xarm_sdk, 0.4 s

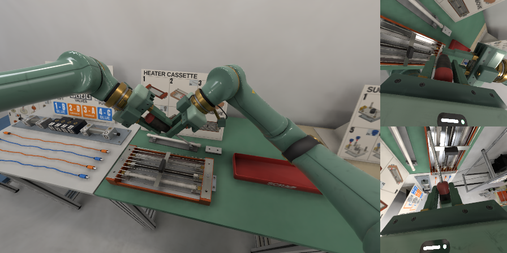R 463 12 195, 3 71 -70, -100 5 1, 27. L 463 34 214, -3 -66 -75, -4 -75 66, 40. Base. Head -8 43. Camera 171 -11 473, 73 -10 -68, -13 -99 0
right.set_servo_cartesian([462.5, 12.0, 195.2, 179.6, 45.3, -92.9])
right.set_gripper_position(205)
left.set_servo_cartesian([462.9, 34.2, 214.0, 138.6, 0.0, -2.7])
left.set_gripper_position(307)
base.move(0.0, 0.0, 0.0)
head.move(-7.6, 42.7)

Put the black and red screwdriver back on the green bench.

right.set_servo_cartesian([462.5, 12.3, 195.0, 179.7, 45.3, -92.9])
right.set_gripper_position(0)
left.set_servo_cartesian([462.7, 36.5, 216.5, 138.6, 0.0, -2.7])
left.set_gripper_position(432)
base.move(0.0, -0.1, 0.0)
head.move(-7.4, 42.8)
